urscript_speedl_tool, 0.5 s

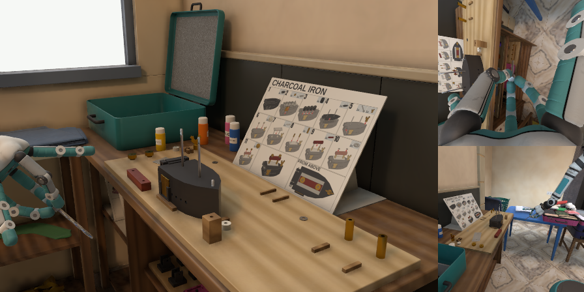R -288 295 646, 71 70 3, -65 64 40, 10, tips 0 -10 147, 113 -37 129, 8 12 145, -9 12 145, -113 -37 129. Base. Camera 428, 0 29 96, 100 1 0

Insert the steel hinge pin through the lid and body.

speedl(in_tool([-0.278, 0.100, 0.105, 0.59, -0.83, -0.30]), a=5)
rq_move(255)
set_thumb([0.000, 0.000, 0.000])
set_index([0.000, 0.000, 0.000])
set_middle([0.000, 0.000, 0.000])
set_ring([0.000, 0.000, 0.000])
set_little([0.000, 0.000, 0.000])
set_base([0.000, 0.000, 0.000])
